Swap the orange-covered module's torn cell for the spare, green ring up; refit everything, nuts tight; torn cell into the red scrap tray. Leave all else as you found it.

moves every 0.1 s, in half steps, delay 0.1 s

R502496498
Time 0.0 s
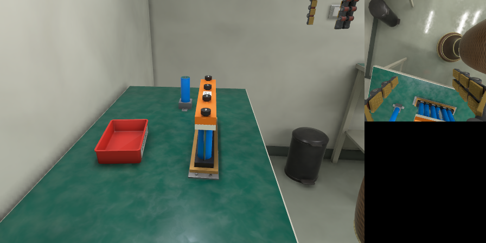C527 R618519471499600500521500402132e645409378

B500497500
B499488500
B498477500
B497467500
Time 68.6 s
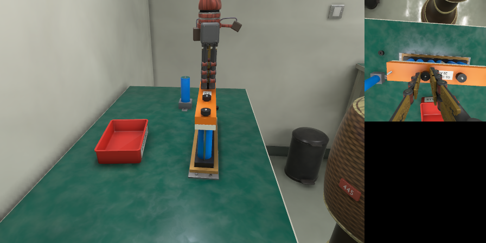C527 R519556444500600500498500400023e595425408

hold
hold
hold
hold
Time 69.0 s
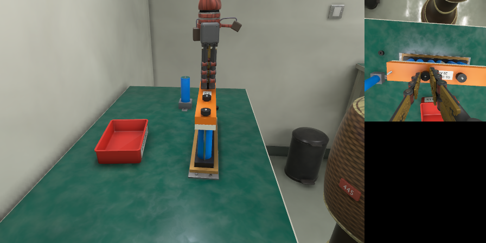C527 R519556444500600500498500400023e595425408

hold
R502498496
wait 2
R502498496500454500500
R502498496500408500500
R502498496500390500500
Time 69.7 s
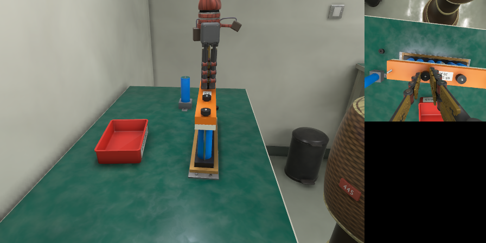C527 R519556444500600500521500402023e595425408

R502498498500388500500
R502498498498388500500
R502498498498390500500
R502498498498390500500
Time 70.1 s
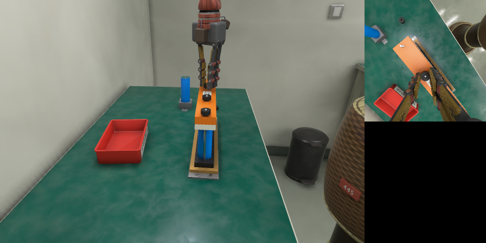C527 R519556444500600500587500450023e595425408

R502498498498390500500
R502498498498390500500
R502498498500390500500
R502498498500388500500
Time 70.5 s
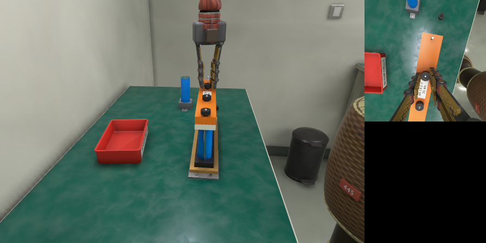C527 R519556444500600500595500530023e595425408

R502496498500396500500
R502492498500436500500
R502488498500478500500
hold
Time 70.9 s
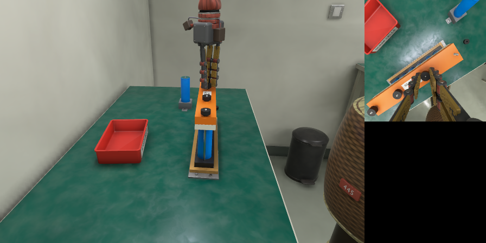C527 R519556444500600500562500579023e595425408

hold
hold
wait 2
R502494500
hold
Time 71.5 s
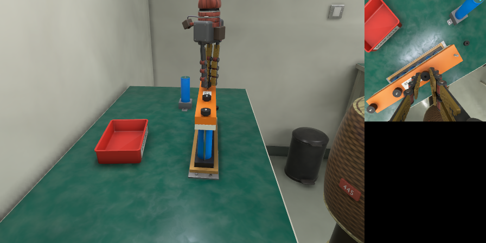C527 R519555444500600500562500579023e596424408

hold
hold
R500476500500506502500
R494460504500518502500
R473456517500540500500
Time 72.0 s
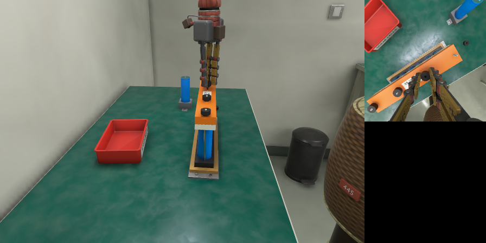C527 R518551445500600500567500575023e597423407

R451468530500564500500
R426484543500584500500
R414496550502594500500
R414510552502598500500
